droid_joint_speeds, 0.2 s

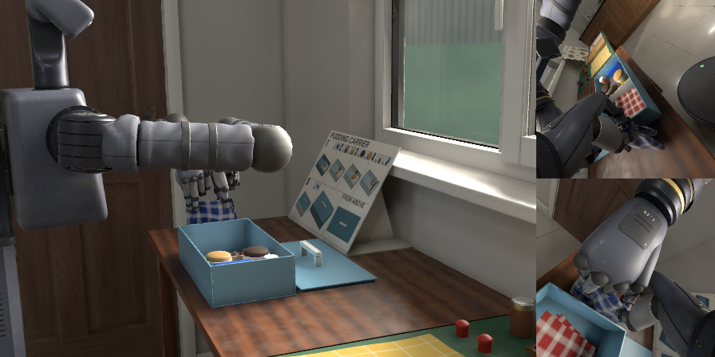R joints 85 22 -90 105 77 -53 2, 464 79 128, 11 -1 -99, 15 99 0, 0, tips 16 31 123, 22 45 124, 6 42 123, -10 43 56, -22 42 51. L joints 54 50 -55 128 88 -72 -33, 381 92 127, 14 -2 -99, 15 99 0, 0, tips 15 -30 124, 22 -44 123, 6 -44 124, -10 -43 56, -22 -42 51. Torso joints 613. Base. Camera -189 -1437 508, 45 87 -19, 89 -46 -3

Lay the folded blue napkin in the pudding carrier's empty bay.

[-0.08, 0.45, -0.04, 0.40, -0.17, 0.04, -0.04, 1.00, 0.000, 0.000, 0.000, 0.000, 0.000, 0.000, 0.000, 0.000, 0.000, 0.000, 0.000, 0.000, 0.000, 0.000, 0.000, 0.01, -0.43, -0.24, 0.07, -0.56, 0.04, 0.41, 1.00, 0.000, 0.000, 0.000, 0.000, 0.000, 0.000, 0.000, 0.000, 0.000, 0.000, 0.000, 0.000, 0.000, 0.000, 0.000, 0.000, 0.000, 0.000, 0.00]
